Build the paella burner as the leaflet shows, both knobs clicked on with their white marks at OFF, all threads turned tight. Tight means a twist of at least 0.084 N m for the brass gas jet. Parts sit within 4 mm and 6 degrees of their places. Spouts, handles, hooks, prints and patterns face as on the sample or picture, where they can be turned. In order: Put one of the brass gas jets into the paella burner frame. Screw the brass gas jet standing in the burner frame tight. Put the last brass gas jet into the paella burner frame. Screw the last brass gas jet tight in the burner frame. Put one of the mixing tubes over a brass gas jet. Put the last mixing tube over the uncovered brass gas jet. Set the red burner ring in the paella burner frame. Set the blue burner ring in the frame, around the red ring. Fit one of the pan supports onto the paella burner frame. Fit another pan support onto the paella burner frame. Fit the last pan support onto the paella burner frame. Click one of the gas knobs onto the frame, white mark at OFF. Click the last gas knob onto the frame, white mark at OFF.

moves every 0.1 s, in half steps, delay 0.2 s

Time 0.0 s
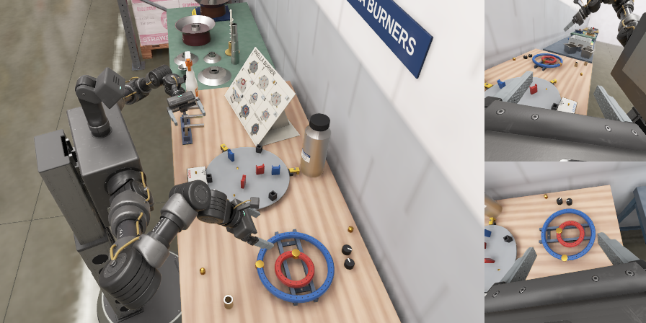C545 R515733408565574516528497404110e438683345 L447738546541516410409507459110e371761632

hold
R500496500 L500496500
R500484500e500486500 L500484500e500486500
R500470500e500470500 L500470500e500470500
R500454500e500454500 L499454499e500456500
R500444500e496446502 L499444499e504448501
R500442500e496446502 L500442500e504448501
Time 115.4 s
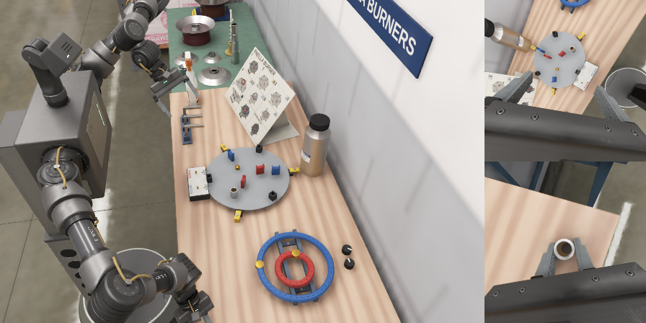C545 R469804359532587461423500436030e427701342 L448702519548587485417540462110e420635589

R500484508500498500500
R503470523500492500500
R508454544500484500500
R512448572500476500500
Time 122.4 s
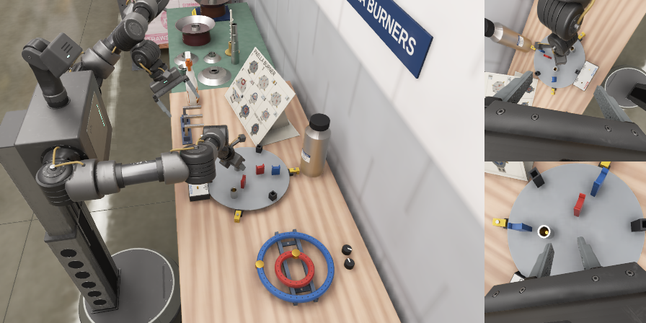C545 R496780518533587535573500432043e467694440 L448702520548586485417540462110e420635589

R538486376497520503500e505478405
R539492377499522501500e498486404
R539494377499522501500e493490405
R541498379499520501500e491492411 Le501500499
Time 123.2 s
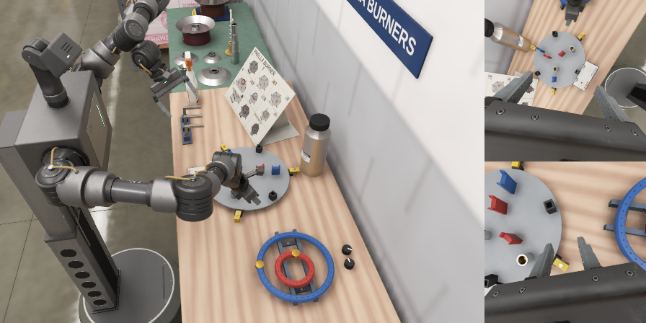C545 R511776470539589524551500414043e467687403 L448702519548587485417540462110e420635589

R544510379499522499500
R544512381499522499500
R545512380499522499500e477504445
R547516381500520497500e479506450
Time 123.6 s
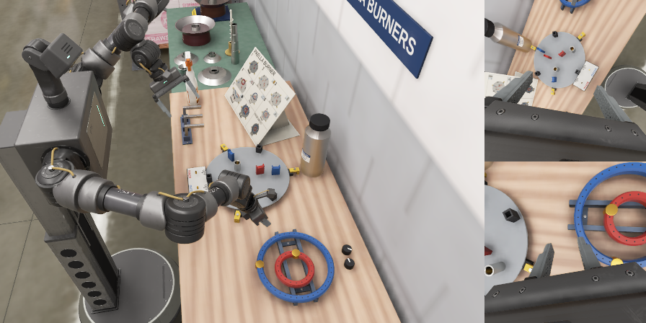C545 R520777447543589518539500408043e463688388 L448702519548586485417540462110e419635589

R547518381500520497500
R547522384501520499500
R549526384503520497500
R548534391501520496500
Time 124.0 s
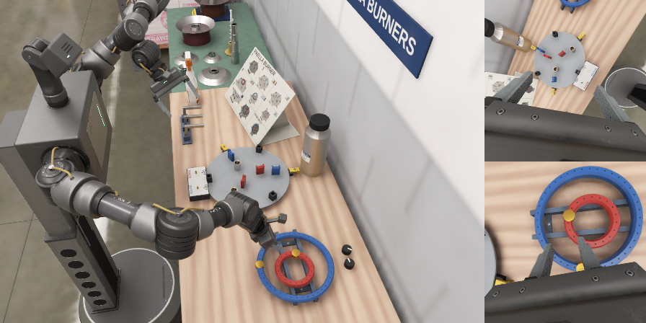C545 R529780424546588512526499403043e458690377 L448702520548587485417540462110e420635589

R548544403501520496500
R542542427500516497500
R533536451500512497500
R518522476
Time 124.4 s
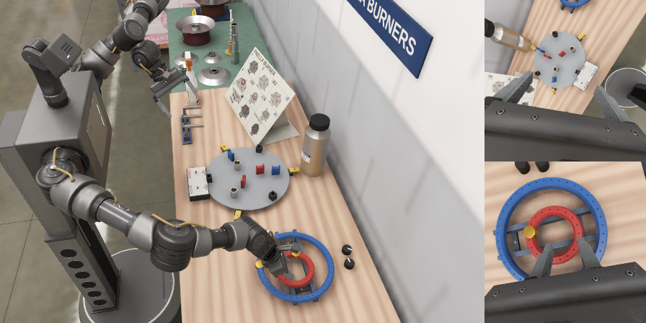C545 R538788403548587507513501401043e456696373 L448702519548587485417540462110e420635589

R507512490499504499500
hold
hold
hold
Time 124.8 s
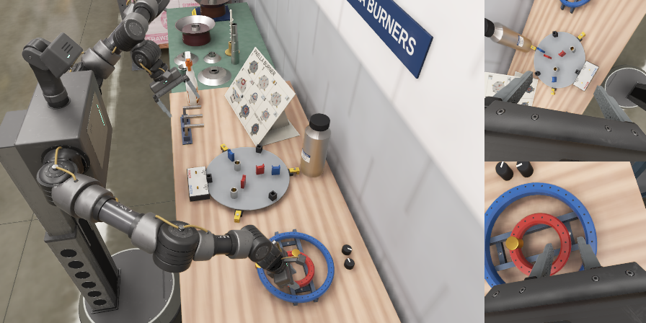C545 R542792398549587504508500400043e457700375 L448702520548587485417540462110e420635589

R503508503
R509518503
R514532502501500499500
R517540502
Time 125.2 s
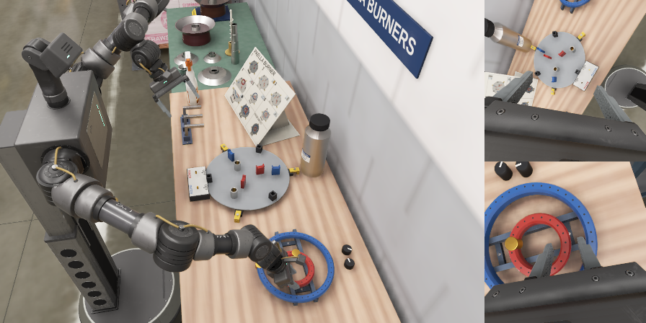C545 R542793398550587504508500400043e457701376 L448702519548587485417540462110e420635589

R514536502
R511524503
hold
R501504501
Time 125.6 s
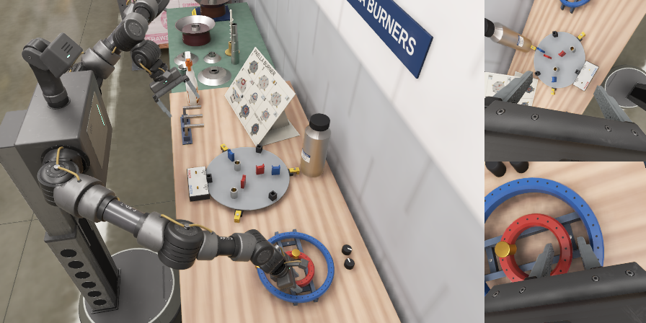C545 R545800398550586504508500400043e458706380 L448702520548587485417540462110e420635589

R499500499500502500500
hold
hold
R500500500500500500460
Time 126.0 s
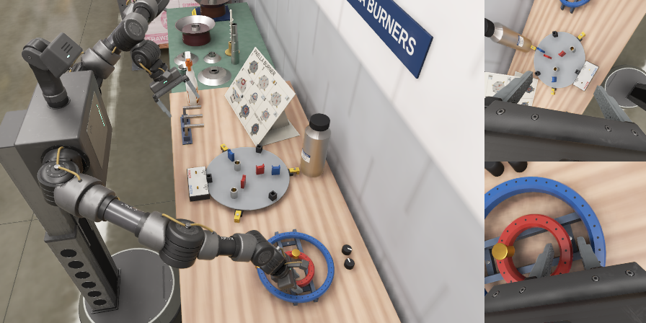C545 R545801398550586504508500400043e459708382 L448702520548587485417540462110e420635589

R500498500500500500460
R500498500500500500460
R500498500500500500461
R500500500
hold
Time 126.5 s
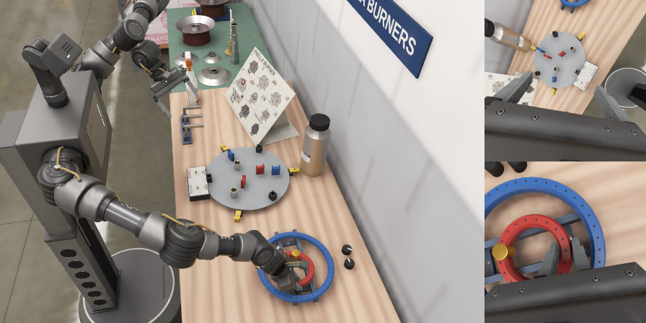C545 R545800398550587504507500400023e459708382 L448702520548587485417540462110e420635589

R499494501
R499486501
R499466510500496500500
R495444523500492500500
R490430546501486499500e501444484
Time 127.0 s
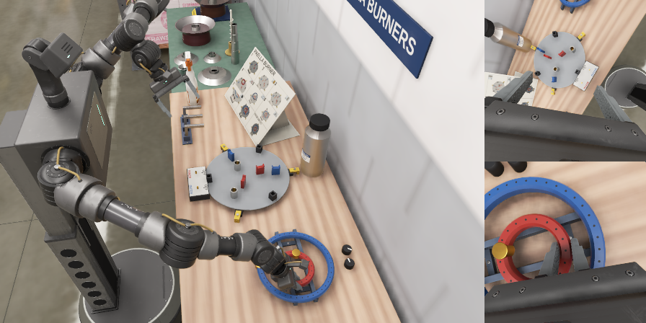C545 R545800399550587504508500400022e459707382 L448702519548587485417540462110e420635589

R482428571501480499500
R477434594501476501500
R473448610501474501500
R473460618501474501500
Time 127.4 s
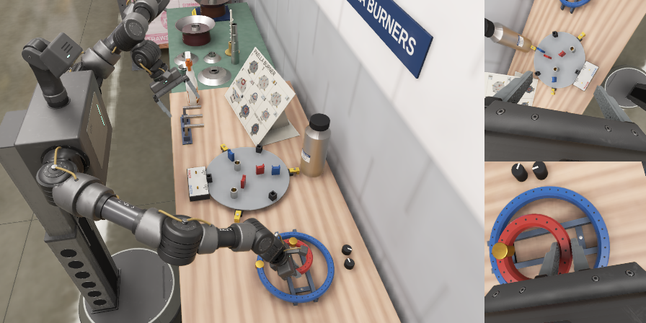C545 R544788406550586508516500401022e459698379 L448702519548587485417540462110e420635589

R472470622500474500500
R471474624500474500500
R471478624503474500500
R469480622503474500500
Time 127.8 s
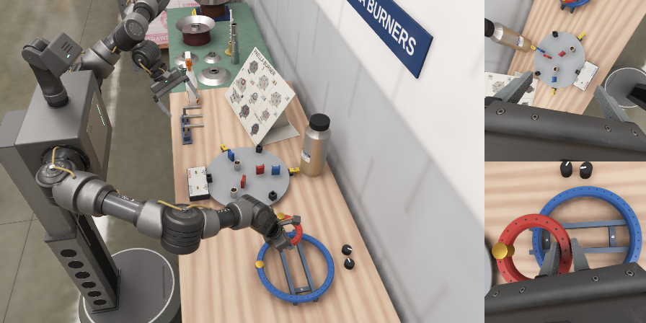C545 R539780428547587516533500406022e461692383 L448702519548587485417540462110e420635589

R469486622501474501500e518488559
R469488622501474501500e517486566
R471492624501474501500
R469496622501474501500
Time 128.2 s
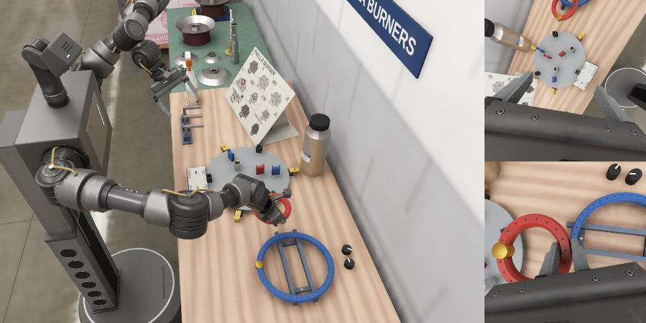C545 R533776452544587524549500413022e465690394 L448702519548587485417540462110e420634589

R469494625503474500500
R466498623503474500500
R468502624501474499500
R470506621500474500500
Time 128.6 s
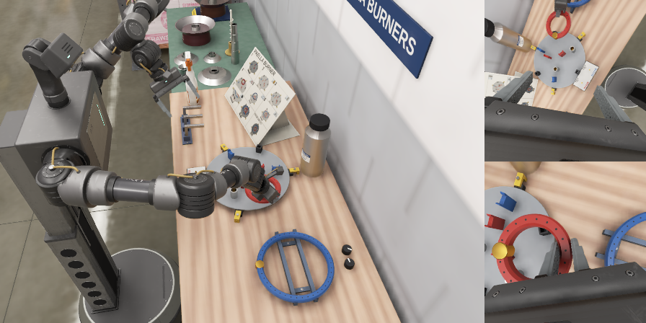C545 R527776477538587532564500423022e468689408 L448702520548587485417540462110e420635589

R468512621501474501500
R469520614501474501500
R473530604501476499500
R478534581501480499500
